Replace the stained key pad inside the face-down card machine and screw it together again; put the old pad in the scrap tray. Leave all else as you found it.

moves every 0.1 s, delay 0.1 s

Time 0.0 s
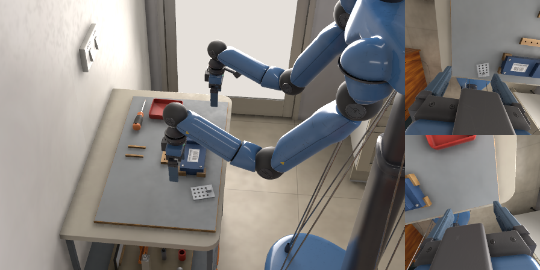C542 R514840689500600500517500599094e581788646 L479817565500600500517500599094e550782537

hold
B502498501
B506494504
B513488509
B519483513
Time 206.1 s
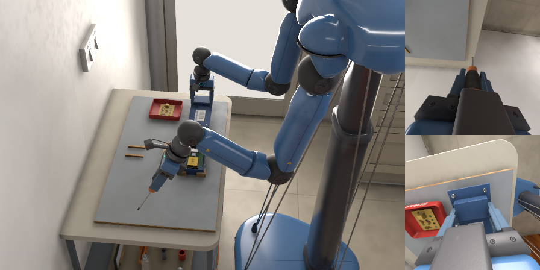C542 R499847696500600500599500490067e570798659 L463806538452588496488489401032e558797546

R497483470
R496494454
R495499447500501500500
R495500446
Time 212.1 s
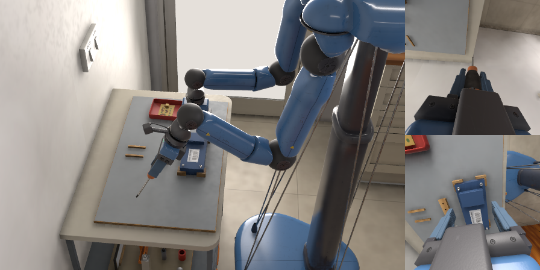C542 R493837638500600500600500490086e572783654 L463790537452588496488489401032e558781546

hold
R503500510 L502501508499503499500
R508501521 L505504518499507497500
R513502535 L509509531497513494500
R516503546 L512512543496518491500
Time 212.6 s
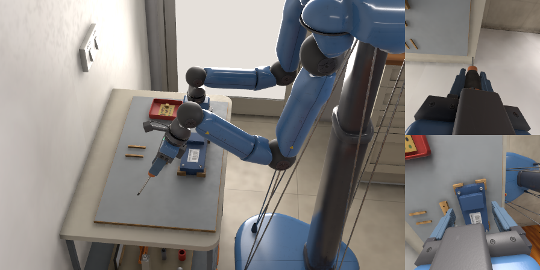C542 R496838647500600500600500490086e576783655 L465793545456590499477487404032e559781547

R518504550 L514514549496521490500
R518503551 L514515551496522490500
R517503551 L514515551496522489500
R517503551 L514514550496522489500
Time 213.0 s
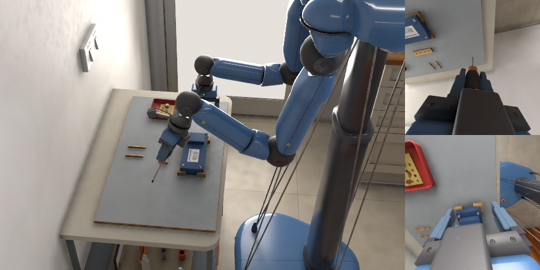C542 R505839670500600499600500490086e583783654 L471799567472596504445487418032e557781551

R518504551 L514514549496522490500
R518504551 L514515549496521490500
R518503551 L514514550496521490500
R518503552 L514513549496521490500
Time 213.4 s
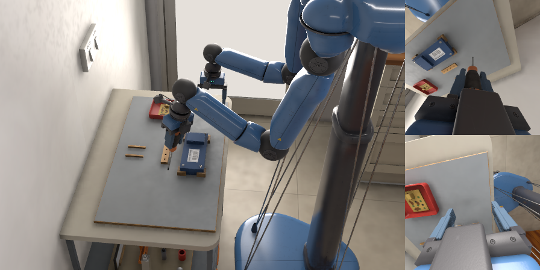C542 R512841689500600499600500490086e582783653 L477805587486599504422492438032e552779558

R518504552 L513513542497519491500
R516503549 L510514534498515493500
R513502538 L506515519499509496500
R509501527 L502515506
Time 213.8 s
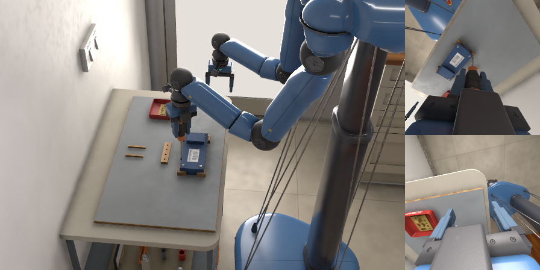C542 R519843711500600499600500490086e577783656 L482812604499600500408499461032e548777565

R505500513 L500510500500500500500
hold
R500499500
hold
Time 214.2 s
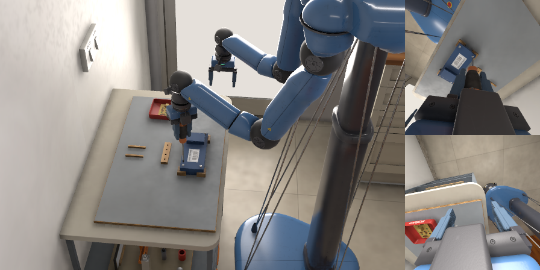C542 R521843715500600500600500490086e576783658 L482816604500600500408500462032e549777564

hold
hold
hold
hold
